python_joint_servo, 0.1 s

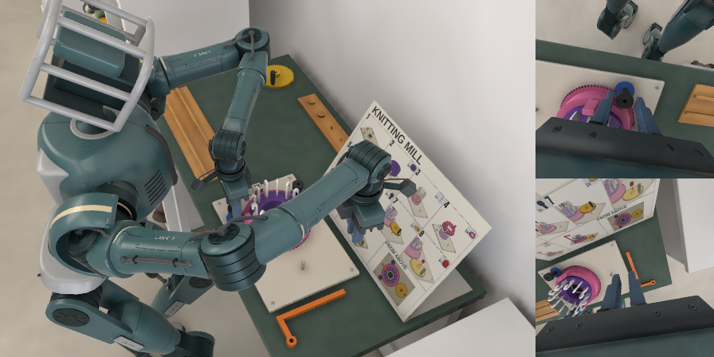R joints 120 27 -114 75 -62 89 27, 537 -170 222, 0 0 -100, 25 -97 0, 14. L joints 96 21 -99 127 -89 82 -55, 284 32 71, 0 0 -100, -33 94 0, 37. Torso joints 318. Base. Camera 334 -840 1143, 3 67 -74, 100 -4 0
right.servo_j([2.088, 0.478, -1.986, 1.301, -1.089, 1.552, 0.466])
right.gripper.move(0.014)
left.servo_j([1.684, 0.369, -1.721, 2.224, -1.555, 1.424, -0.956])
left.gripper.move(0.037)
torso.move(0.318)
base.move(0.000, 0.000, 0.000)

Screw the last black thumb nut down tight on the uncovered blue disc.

right.servo_j([2.086, 0.480, -1.987, 1.305, -1.091, 1.548, 0.467])
left.servo_j([1.690, 0.366, -1.733, 2.221, -1.554, 1.413, -0.468])
torso.move(0.320)
